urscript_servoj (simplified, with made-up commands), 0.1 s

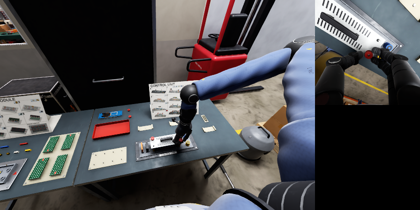R joints 101 49 -122 137 -69 -12 -126, 492 -247 100, 0 0 -100, 50 -86 0, 21, tips 0 -22 176, 15 21 178, -15 21 178. Torso joints 807. Base. Head -12 43. Camera 137 -24 778, 71 -14 -68, -20 -98 0
servoj([1.7714, 0.8502, -2.1308, 2.3946, -1.1956, -0.2063, -2.1984])
rq_move(220)
set_thumb([0.000, -0.022, 0.176])
set_index([0.015, 0.021, 0.178])
set_middle([-0.015, 0.021, 0.178])
set_torso([0.807])
set_base([0.000, 0.000, 0.0000])
set_head([-0.2015, 0.7494])

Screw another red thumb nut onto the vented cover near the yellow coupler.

servoj([1.7693, 0.8493, -2.1314, 2.3939, -1.1950, -0.2096, -2.1981])
rq_move(223)
set_thumb([0.000, -0.020, 0.176])
set_index([0.015, 0.019, 0.178])
set_middle([-0.015, 0.019, 0.178])
set_base([0.000, 0.000, -0.0001])
set_head([-0.2035, 0.7497])
